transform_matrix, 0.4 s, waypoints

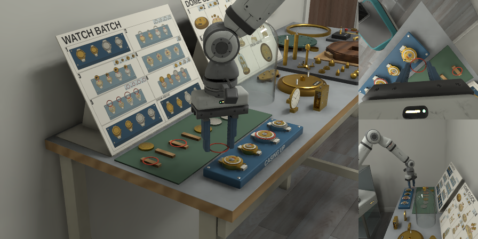R 400 418 66, 0 0 -100, 39 92 0, 44. Camera -326 1073 565, 73 -55 -41, -61 -80 -1
matrix: -0.921 0.391 -0.004 0.400 0.391 0.921 -0.002 0.418 0.003 -0.003 -1.000 0.066; gripper: 0.044

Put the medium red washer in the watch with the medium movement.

matrix: -0.926 0.377 -0.008 0.370 0.377 0.926 -0.005 0.405 0.006 -0.007 -1.000 0.060; gripper: 0.039
